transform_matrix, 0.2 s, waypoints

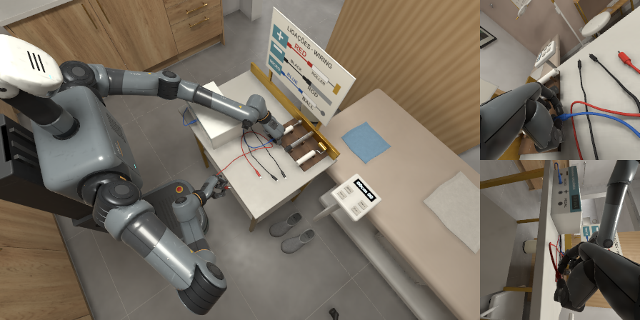R 379 -195 848, 67 -30 -68, 55 82 18, 0, tips 15 35 108, 25 57 109, 6 45 63, -14 43 56. L 687 -85 830, 13 2 -99, -46 89 -4, 0, tips 15 -35 107, 25 -54 110, 6 -45 63, -14 -43 56. Base. Camera 293 -487 1827, 19 35 -92, 88 -47 0
right matrix: -0.500 0.548 0.670 0.379 0.496 0.816 -0.297 -0.195 -0.710 0.184 -0.680 0.848; gripper: 0.000; thumb: 0.015 0.035 0.108; index: 0.025 0.057 0.109; middle: 0.006 0.045 0.063; ring: -0.014 0.043 0.056
left matrix: -0.876 -0.463 0.134 0.687 -0.465 0.885 0.023 -0.085 -0.129 -0.042 -0.991 0.830; gripper: 0.000; thumb: 0.015 -0.035 0.107; index: 0.025 -0.054 0.110; middle: 0.006 -0.045 0.063; ring: -0.014 -0.043 0.056
base: 0.000 0.000 0.000

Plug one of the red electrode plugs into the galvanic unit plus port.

right matrix: -0.577 0.415 0.703 0.354 0.415 0.891 -0.184 -0.175 -0.703 0.186 -0.687 0.847; thumb: 0.020 0.051 0.099; index: 0.024 0.043 0.101; ring: -0.013 0.042 0.056
left matrix: -0.877 -0.462 0.135 0.690 -0.463 0.886 0.023 -0.085 -0.130 -0.042 -0.991 0.830; thumb: 0.020 -0.054 0.097; index: 0.023 -0.036 0.097; middle: 0.006 -0.045 0.064
